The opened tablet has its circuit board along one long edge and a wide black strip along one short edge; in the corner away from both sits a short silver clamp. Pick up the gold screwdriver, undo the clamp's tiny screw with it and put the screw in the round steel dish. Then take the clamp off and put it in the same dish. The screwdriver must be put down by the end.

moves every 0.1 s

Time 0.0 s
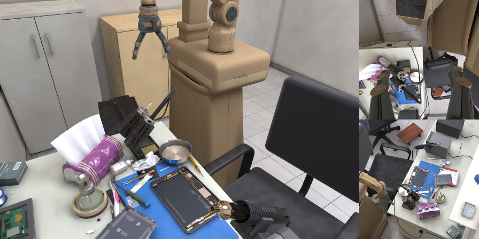C534 R475577468500600500587500549106t500437622i510562623m490562623e517503496

R500500499
hold
hold
R501500499
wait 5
R500500498500499500500
R500499495500492501500t500506500i500494500m500494500
R500498492500482502500t500512500i500489500m500489500
R499496488500472504500t500511500i500489500m500489500
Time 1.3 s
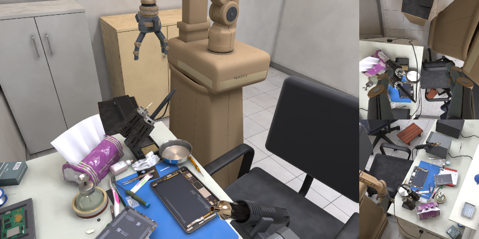C534 R475577466499600500580501560100t500442623i510557624m490556624e517503495

R499495484500464505500t500510499i500490499m500490499
R500494481501458505500t500507500i500490499m500490499
R500493480502453505500t500506499i500489495m500489495
R500493479502451506500t500505500i500488491m500488491
R501493478502452507500t500506497i500487487m500487487
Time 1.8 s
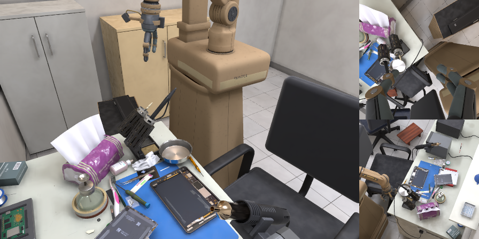C534 R474573457490599497510504599069t500455622i510538619m490538619e519504492

R503493478503452507500t500507494i500489490m500489490
R503494478504451507500t500508491i500490494m500490494
R504495478505452507500t500510489i500490498m500490498
R505496478506452507500t500510491i500489499m500489499
R506497478507452507500t500508495i500495500m500495500
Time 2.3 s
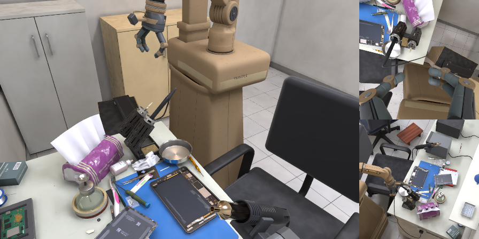C534 R476570444480598492421489560037t500470609i510521609m490521609e521505488

R506497479507452507500t500507498i500495500m500495500
R507498479507452507500t500506500i500497500m500497500
R508500478508453507500t500508500
R509501478509453508500
R510502479509452508500t500505500
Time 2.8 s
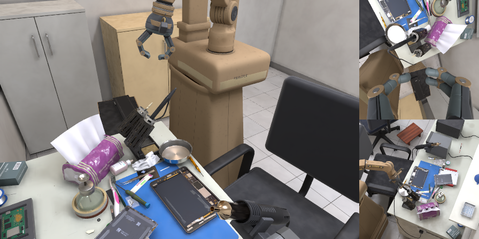C534 R480570432475596488408473471023t500479609i510517609m490517609e523507484

R511503479510453508500t500499500i500499500m500499500
R511504479511453508500t500502498i500497499m500497499
R512507480511453508500t500502500i500499500m500499500
R513508481511453508500t500503499i500499499m500499499
R514509481512453508500t500502500i500501500m500501500
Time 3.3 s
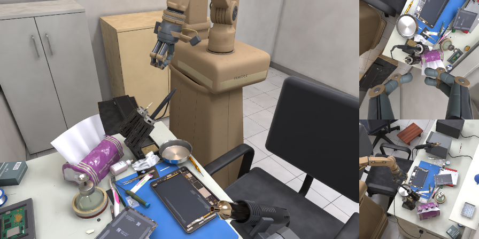C534 R487573421473595485472477407019t500482608i510515609m490515609e525510478

R515510481512453508500t500501500
R516511482512453508500
R517513483513453508500
R517515483514453508500
R517516484514453508500
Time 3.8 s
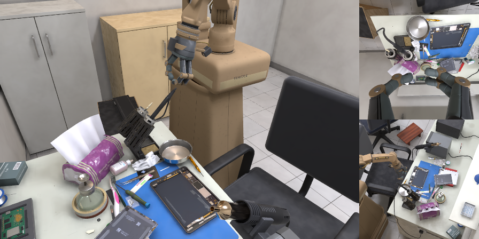C534 R496580412472595484559504419019t500483608i510516609m490516609e528515471

R518516485513453508500
R519517486513453508500
R520518487514453508500
R520519488514454508500
R519518490513457507500
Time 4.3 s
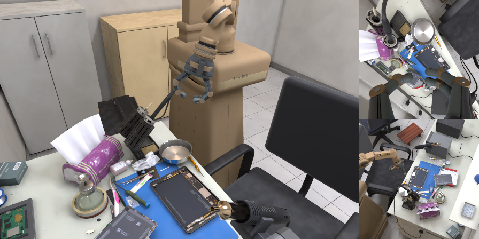C534 R507590405471594484596529498019t500483608i510516609m490516609e532522465

R517516491512462506500
R514513494509470505500
R510509496506479503500
R505504498503489501500
R501501499501497500500
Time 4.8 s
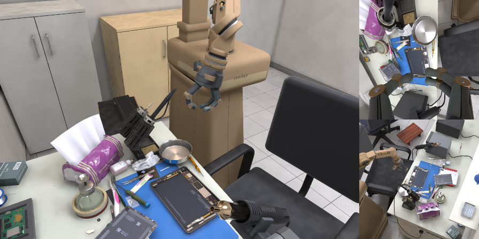C534 R513595402471595484585533541019t500483608i510516609m490516609e535526462

hold
hold
hold
R500503500e500503500
R500509500e500509500
R500514499e500515500
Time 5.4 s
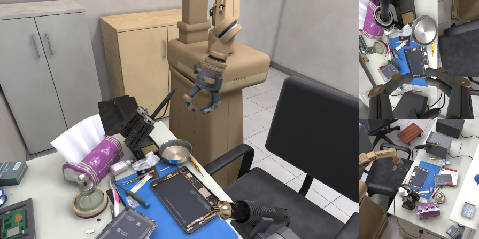C534 R513598402472595484585532540019t500483608i510516609m490516609e535528462

R500519499e500519500
R500524500e500521499
R500526500e500522499
R500523500e500522499
R500522500e500522500
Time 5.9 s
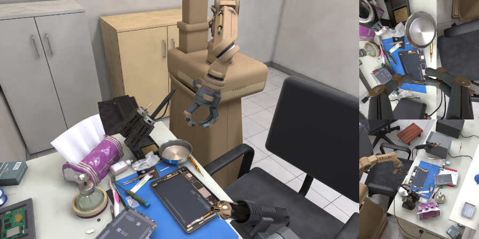C534 R513611402472595484586532540019t500483608i510516609m490516609e535540461

R499521500e500522500
R499522499e500522500
R500521499e500521500
R500520500e501520500
R500520500e500520500
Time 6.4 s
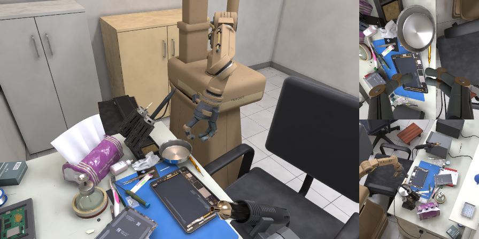C534 R512621402472595484586532540019t500483608i510516609m490516609e535552461

R500520500e500520500
R500521500e500521500
R500522499e500522500
R500520499e500521500
R500519500e500520500
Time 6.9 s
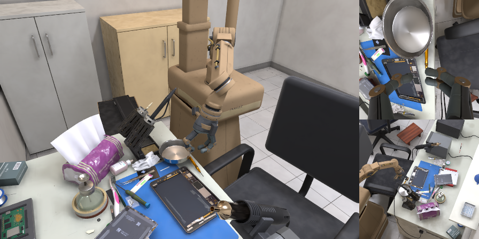C534 R512634402472595484586532540019t500483608i510516609m490516609e535563461

R500519500e500520500
R500516500e500519501
R500510500e500513501
hold
hold
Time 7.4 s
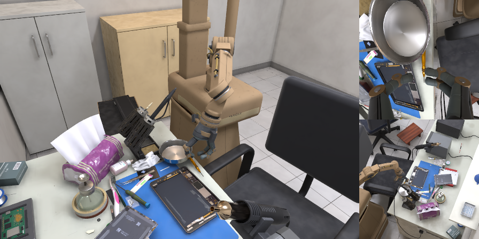C534 R512640402472595484585532540019t500483608i510516609m490516609e535571462

hold
hold
hold
R498508502
R497515504500501501500
R498515503
